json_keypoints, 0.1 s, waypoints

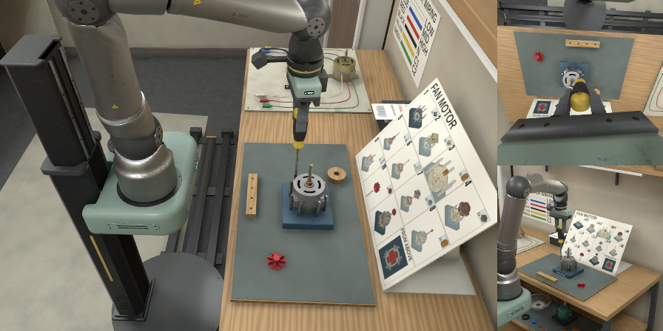R 407 -21 265, -1 0 -100, -14 99 0, 31. Base. Camera 342 -717 802, -5 72 -69, 100 5 -2
{"arm": {"points": [407.6, -20.8, 385.3, 410.4, -46.3, 265.3, 403.3, 4.2, 265.3]}, "base": [0.0, 0.0, 0.000]}

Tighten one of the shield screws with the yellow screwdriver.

{"arm": {"points": [408.5, -20.3, 384.2, 412.3, -40.5, 264.2, 403.0, 0.1, 264.3]}, "base": [0.0, -0.1, 0.000]}
